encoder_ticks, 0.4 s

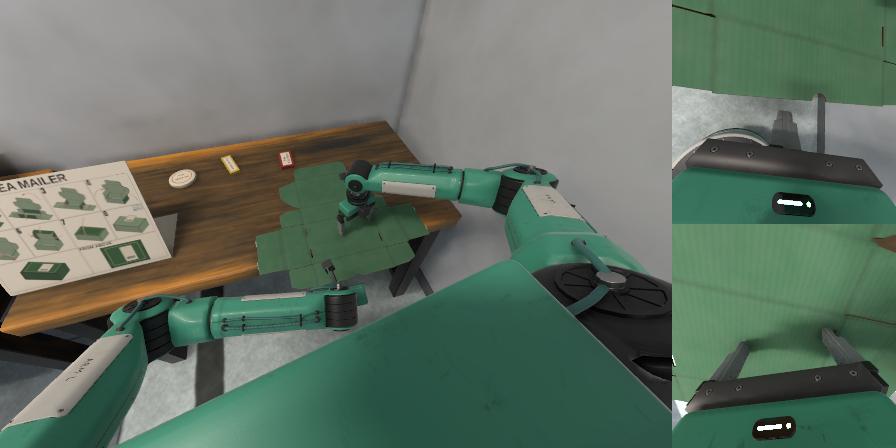R joints 57 51 -77 98 68 -80 33, 559 -298 795, 0 0 -100, 23 -97 0, 109. L joints 51 2 -104 105 17 -78 101, 364 -177 760, 43 -32 -84, -26 -94 22, 0. Torso joints 661. Base. Head -24 52. Camera 120 -32 1445, 56 -25 -79, -40 -91 0
2692,2625,1173,3159,2817,1136,2424,109,2628,2071,865,3241,2242,1157,3192,0,661,0,0,2048,1776,2639

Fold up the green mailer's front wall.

2686,2616,1164,3149,2800,1142,2429,110,2645,2059,874,3199,2256,1187,3177,0,661,0,0,2048,1777,2639
